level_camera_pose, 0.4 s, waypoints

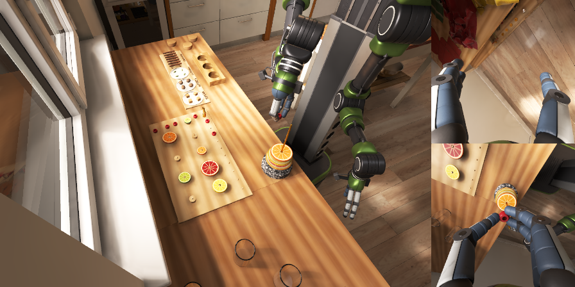R 194 527 522, 5 100 -4, 60 0 80, 8, tips 0 -14 145, 12 11 147, -12 13 147. L 539 923 401, -8 89 -45, 39 45 81, 126, tips 0 75 145, 12 -74 147, -12 -74 147. Base. Camera 1640, 0 79 61, 100 0 0
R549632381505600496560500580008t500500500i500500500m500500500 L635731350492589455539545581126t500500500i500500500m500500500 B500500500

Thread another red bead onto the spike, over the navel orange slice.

R559628377505600496558500581000t500506498i500497499m500495498 L635731350492589454539545580126 B500501500
